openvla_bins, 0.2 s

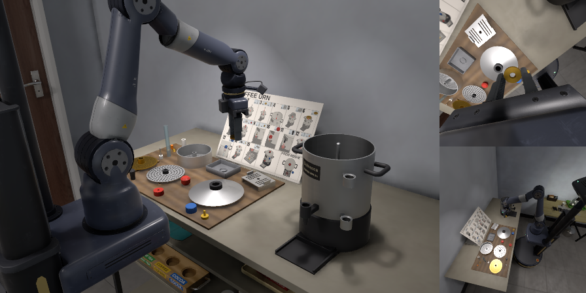R 49 -38 1217, 5 92 38, 30 35 -89, 35. Base. Camera 1460, -6 -92 -38

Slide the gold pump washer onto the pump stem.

159 123 105 128 128 128 70 128 128 128
